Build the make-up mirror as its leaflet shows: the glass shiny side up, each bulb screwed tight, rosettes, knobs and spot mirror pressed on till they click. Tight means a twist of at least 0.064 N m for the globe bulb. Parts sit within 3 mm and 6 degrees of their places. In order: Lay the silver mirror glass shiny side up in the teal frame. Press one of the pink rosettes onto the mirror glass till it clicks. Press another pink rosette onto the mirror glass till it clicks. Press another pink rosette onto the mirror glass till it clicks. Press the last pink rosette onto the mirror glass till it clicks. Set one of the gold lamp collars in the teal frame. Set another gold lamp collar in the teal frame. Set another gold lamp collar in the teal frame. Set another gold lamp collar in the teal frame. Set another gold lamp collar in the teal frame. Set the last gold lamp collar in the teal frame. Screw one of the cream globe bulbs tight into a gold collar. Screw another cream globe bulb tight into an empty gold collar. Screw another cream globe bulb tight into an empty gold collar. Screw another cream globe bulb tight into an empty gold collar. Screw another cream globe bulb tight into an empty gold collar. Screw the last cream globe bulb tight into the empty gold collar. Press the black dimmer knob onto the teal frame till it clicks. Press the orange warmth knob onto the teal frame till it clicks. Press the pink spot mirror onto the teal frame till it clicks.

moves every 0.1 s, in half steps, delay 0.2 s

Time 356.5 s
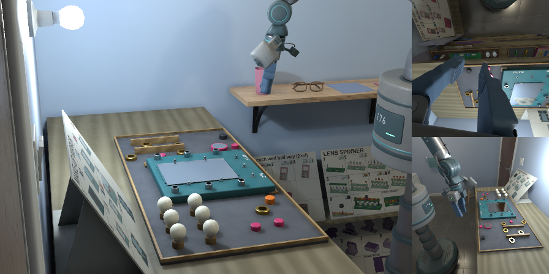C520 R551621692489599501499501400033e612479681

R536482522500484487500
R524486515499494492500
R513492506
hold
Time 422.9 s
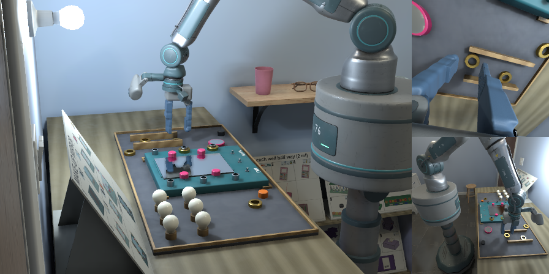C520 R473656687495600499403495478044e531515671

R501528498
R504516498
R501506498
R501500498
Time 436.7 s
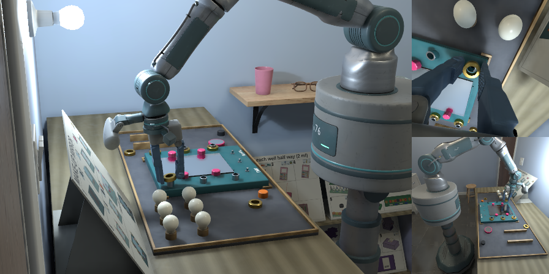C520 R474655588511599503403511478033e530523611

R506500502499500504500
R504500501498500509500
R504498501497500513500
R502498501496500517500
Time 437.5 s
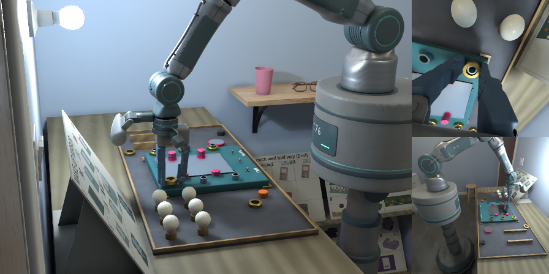C520 R474657588497600499403497478033e532518611

R502506501
hold
hold
R503498503500500500511
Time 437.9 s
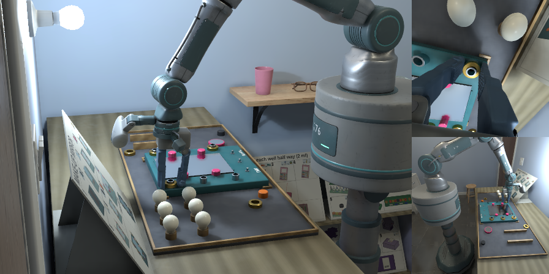C520 R474659588495600499403495478033e532519611

hold
hold
hold
hold
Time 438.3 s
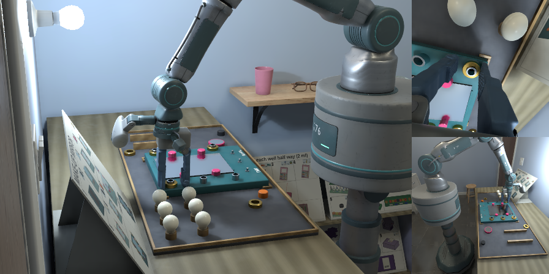C520 R474659588495600499403495478044e532519611

R500496500
R497492500
R497482500
R500470500
R510456498
R524448493
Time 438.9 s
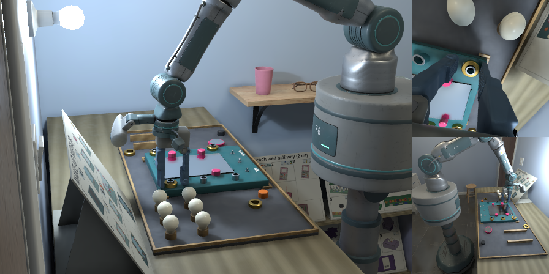C520 R473657588495600499403495478044e532518611

R547452487
R569464482
R583476478
R592484477
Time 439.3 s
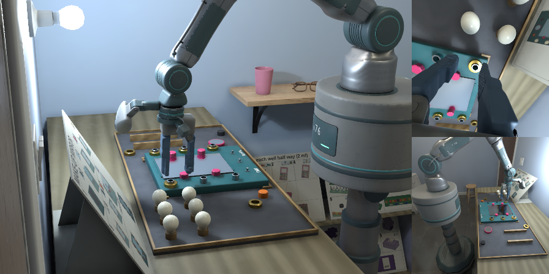C520 R478648587495600499403495478044e537509611

R594490477
R594496474
R594502474
R593506476
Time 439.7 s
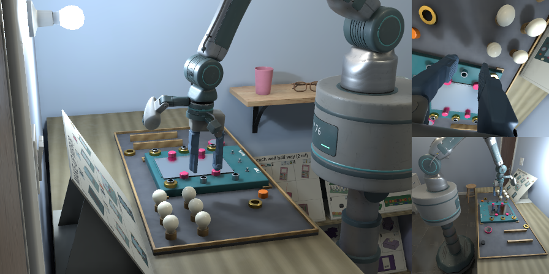C520 R497644581494600499403494478044e546499606

R590512479
R585518479
R565526484
R545532490
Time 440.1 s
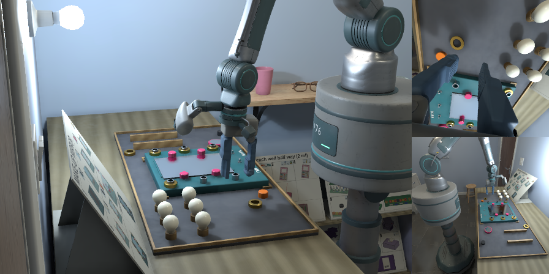C520 R517646576494600499403494478044e554495600

R523530498
R509522502
hold
R502500501
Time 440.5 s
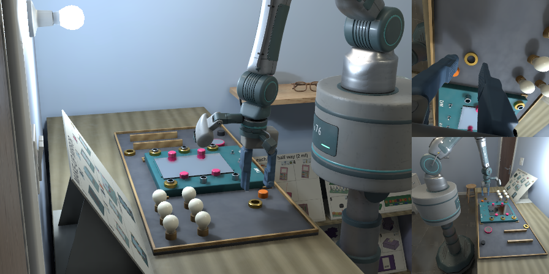C520 R527653573495600500403495478044e556498594

hold
hold
R502506504
R502516504
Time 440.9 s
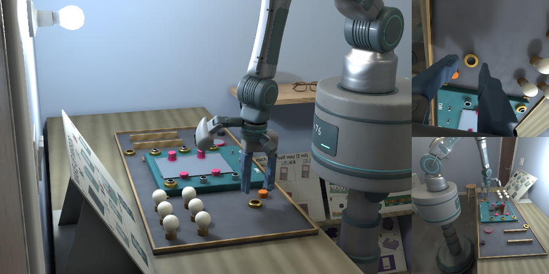C520 R527654573495600499403495478044e555500593

R502530501
R503536500
R504534501
R503526503500500500500
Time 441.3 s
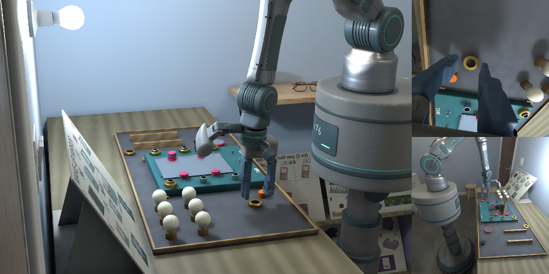C520 R527659573495600499403495478044e553503592

R503516503
R500508503
hold
hold
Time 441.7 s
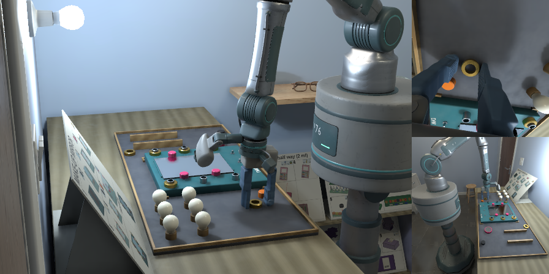C520 R528664573495600500403495478044e551508589

hold
R502502504500500500482
hold
hold
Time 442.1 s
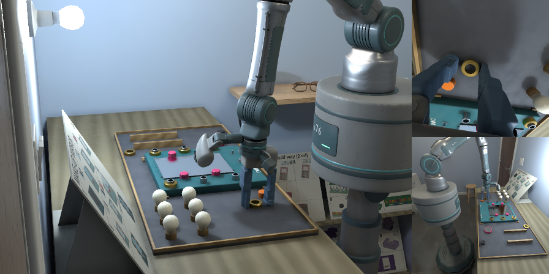C520 R528665573495600499403495478044e551508589

hold
hold
hold
R502494504
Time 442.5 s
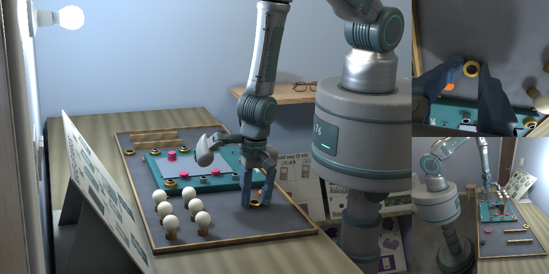C520 R528665573495600499403495478034e550508589

R502480504
R501458506500500497500
R500438510502500491500
R493438528504500485500
R485450550504500480500
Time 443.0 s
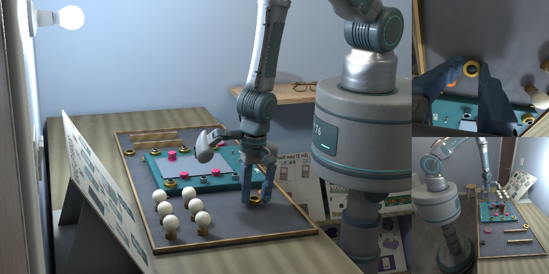C520 R528660573496600499403496478034e552505591

R475468571504500480500
R470486584503500487500
R468500585
R471508580
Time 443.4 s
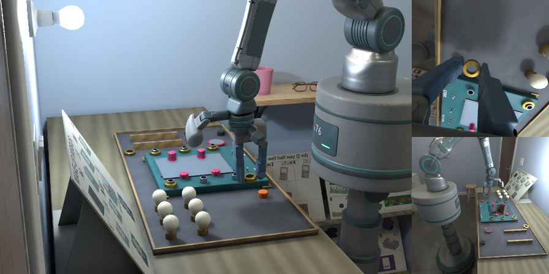C520 R524650583509600502403509478034e550498602

R477512562
R488512537
R494508516
hold
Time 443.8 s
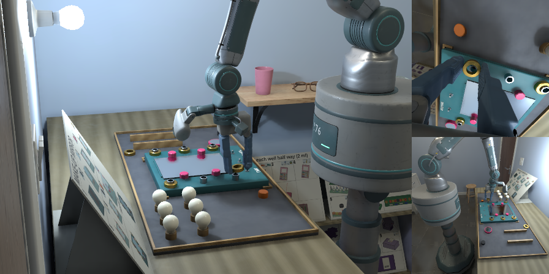C520 R518652599512599502403512478034e544499612

hold
hold
hold
hold
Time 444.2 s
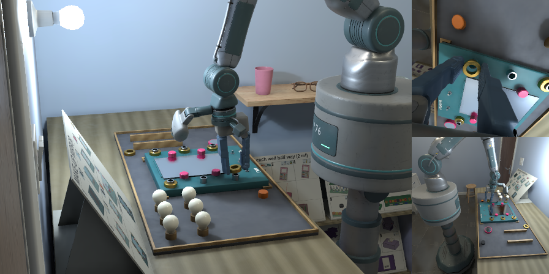C520 R517653601511599503403511478034e542500613

hold
R502500501
R503506500
R501508498499500502500
R501508498
R503506500
R504504501
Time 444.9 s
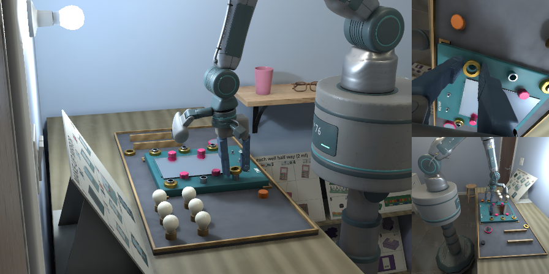C520 R517654600511599502403511478034e542501612

R504502501
R506502502499500504500
R504500501498500509500
R504498501496500515500
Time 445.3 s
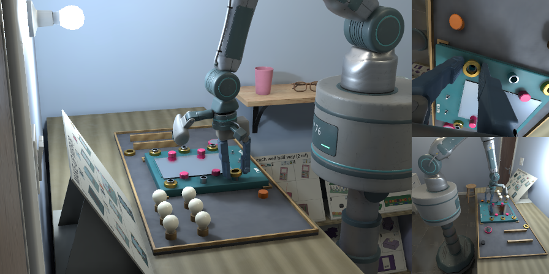C520 R517656600510599502403511478034e541502612

R502500501496500517500
R502504501496500515500
R500506500498500509500
R500508500499500504500
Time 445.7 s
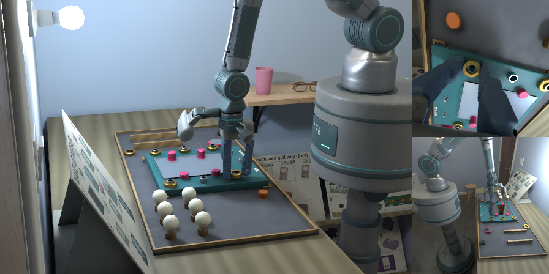C520 R517656600500600500403500478034e543501612

R502508501
hold
hold
R502500501
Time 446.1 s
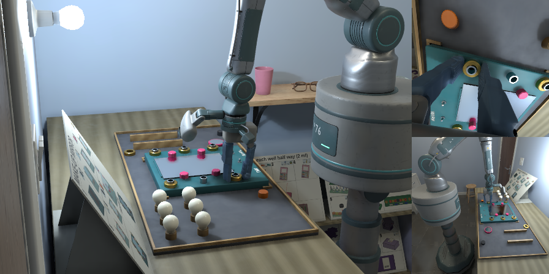C520 R517658600495600498403495478034e542502611

hold
R502498501499500502510
hold
hold
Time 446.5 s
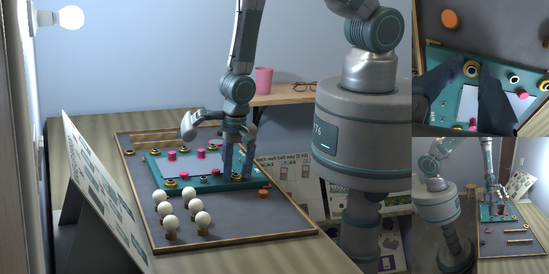C520 R517658600495600498403495478034e542502611

hold
hold
R500498500
R497496500
R496490499
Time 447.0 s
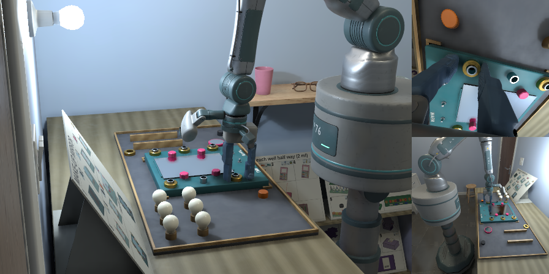C520 R517658600495600498403495478044e542502611

R499482502
R498470506500504500500
R491462511500508500500
R474460525501518498500
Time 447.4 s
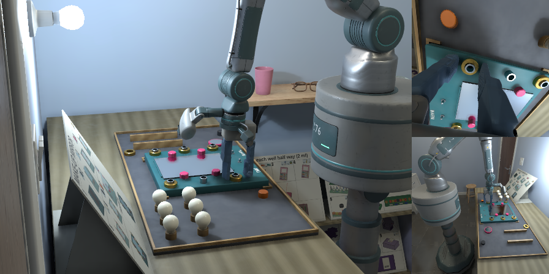C520 R516656600495600498403494478044e543500612

R453466544501530498500
R438474560502540501500
R428480568502548501500
R425482573501550498500
